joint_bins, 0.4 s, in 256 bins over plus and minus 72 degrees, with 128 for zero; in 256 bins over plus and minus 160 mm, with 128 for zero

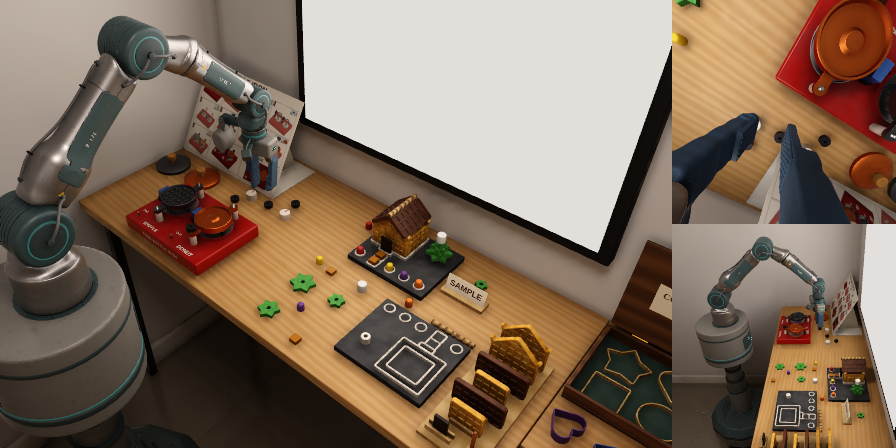R joints -7 43 92 0 47 -14, 624 69 135, -2 0 -100, -34 94 1, 33. Torso joints 271. Base. Camera -185 -1105 1139, 53 56 -63, 73 -68 0

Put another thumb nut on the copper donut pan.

130 150 91 128 143 125 93 128 128 128 128
